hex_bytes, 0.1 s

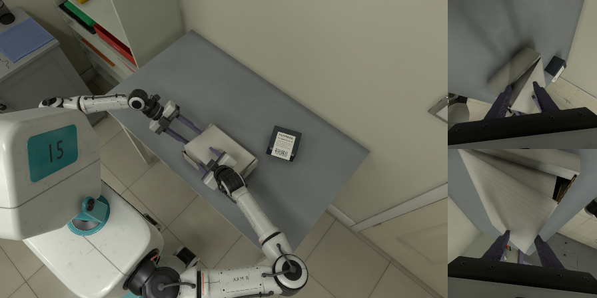R -69 1022 448, -38 67 64, -63 32 -71, 68. L -126 1022 540, 71 66 -25, 69 -57 45, 59. Base. Camera 1932, 0 90 43, 100 0 0

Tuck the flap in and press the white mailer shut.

7FD81A7FA7957F68686DC80D837787800800800835800800800
